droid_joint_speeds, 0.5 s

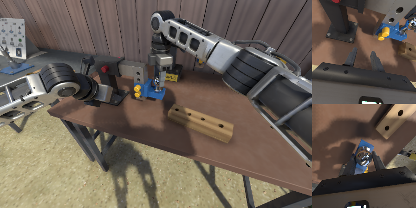R joints 90 6 -71 44 77 -100 -68, 590 -71 148, 3 4 -100, -96 -26 -4, 46. L joints 68 46 -67 115 50 -70 -137, 524 117 124, 63 -28 -72, -41 -91 0, 40. Torso joints 336. Base. Camera 124 -9 418, 76 -8 -65, -11 -99 0

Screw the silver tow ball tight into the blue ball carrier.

[-0.04, -0.01, 0.08, 0.00, -0.09, -0.03, 2.07, 0.65, -0.01, 0.00, 0.00, 0.00, -0.01, 0.01, 0.00, 0.63, 0.003, 0.000, 0.000, 0.000]
